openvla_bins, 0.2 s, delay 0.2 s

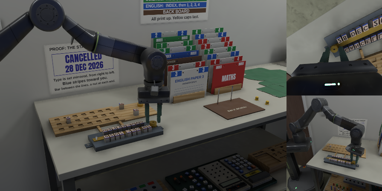R 37 88 1013, 0 93 36, -100 3 -8, 31. Base. Camera 1343, 0 -93 -36

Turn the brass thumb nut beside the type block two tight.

128 128 128 128 51 99 71 128 128 128
